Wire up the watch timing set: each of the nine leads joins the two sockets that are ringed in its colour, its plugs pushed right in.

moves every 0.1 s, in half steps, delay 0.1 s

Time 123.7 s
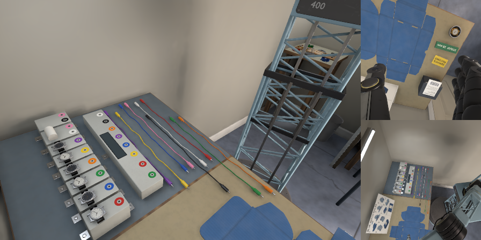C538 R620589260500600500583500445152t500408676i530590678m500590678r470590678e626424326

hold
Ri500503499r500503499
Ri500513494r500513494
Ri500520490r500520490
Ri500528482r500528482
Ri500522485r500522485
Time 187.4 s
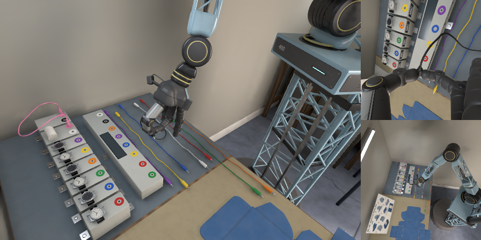C538 R488611380458587474548546575004t500483658i530614666m500511661r470608670e542444434

R387486531537504537500t500514491i500499500m500478485e506522414
R385486531539506533500e502530412
R387488533539506529500t500515490m500477484r500498501e505538402
R387486531539506527500e500546408
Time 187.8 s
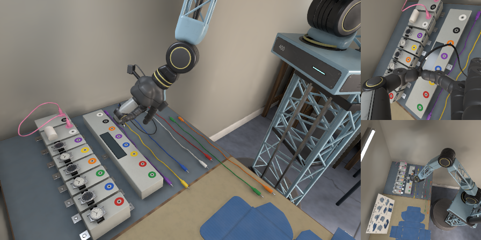C538 R464607388437577495539537585004t500483658i530610669m500511661r470606670e544447418

R387486529539506521500t500516490i500504497m500476483r500498502e498554414
R385488531538506517500
R385494533536506515500t500517489m500474482r500498501
R387502537534506513500
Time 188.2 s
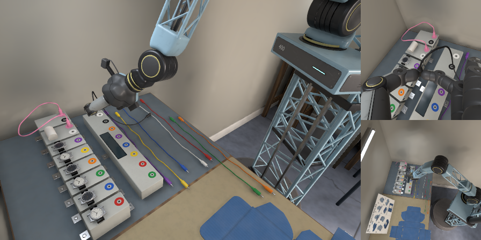C538 R440604395426566516537518591004t500484658i530607671m500511661r470605672e543457402

R391518543524506509500t500517488i500504497m500473480
R397536547512504504500t500518488r500498501
R409558554i500503498m500472479
R421572554
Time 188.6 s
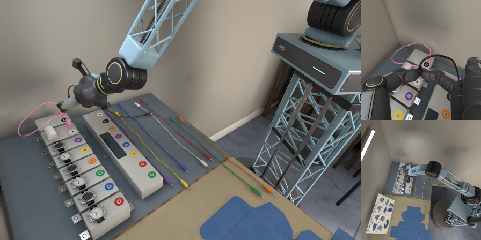C538 R417607404424558530540505592004t500484658i530607671m500511661r470602672e537473396

R435578550500498502500t500519487m500471478r500498501
R449574545
R465558533t500520486i500502499m500470477r500497501e474566513
R477540519t500521486m500468475r500497501
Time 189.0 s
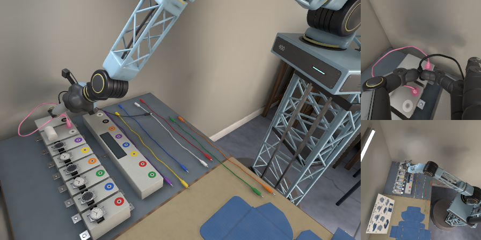C538 R403621415424557530540504592004t500484659i530608670m500511661r470600674e527490402

R490522506
Ri500499500m500468476r500498501
Rt500518489i500497502m500472481r500495503
R502500500t500514491i500494504m500477485r500493503
